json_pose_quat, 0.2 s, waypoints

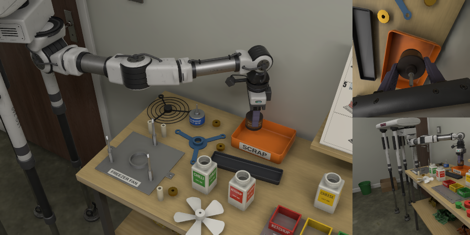R 929 -46 100, 0 -1 -100, -12 99 -1, 55. Base. Camera 883 -1124 998, -15 75 -64, 99 16 -5
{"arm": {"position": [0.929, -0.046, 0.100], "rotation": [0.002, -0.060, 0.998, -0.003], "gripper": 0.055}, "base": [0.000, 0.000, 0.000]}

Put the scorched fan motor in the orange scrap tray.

{"arm": {"position": [0.928, -0.047, 0.102], "rotation": [0.002, -0.060, 0.998, -0.004], "gripper": 0.045}}
